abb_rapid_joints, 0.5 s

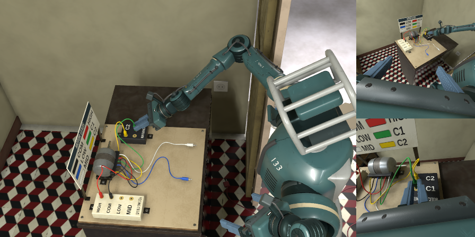R joints 97 59 -116 104 30 -32 -106, 612 -267 86, 82 17 -55, 20 -98 0, 10. L joints 38 75 47 143 -52 95 27, 225 239 372, 67 -53 -52, -67 -74 -11, 110. Torso joints 447. Base. Camera 278 816 1398, 10 -65 -75, -99 -10 -5
T_ROB_R: MoveAbsJ [97.1,58.9,-115.6,103.8,30.2,-31.8,-106.5], vmax, fine, tool0;
T_ROB_R: g_MoveTo 10.2;
T_ROB_L: MoveAbsJ [38.1,75.0,46.7,143.2,-52.2,95.0,26.9], vmax, fine, tool0;
T_ROB_L: g_MoveTo 110.0;
Set_torso [446.8];
Set_base [0.0,0.0,0.0];

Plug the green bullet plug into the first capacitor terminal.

T_ROB_R: MoveAbsJ [93.9,59.1,-113.5,103.1,24.0,-30.9,-103.0], vmax, fine, tool0;
T_ROB_R: g_MoveTo 0.1;
Set_base [0.1,0.0,0.0];
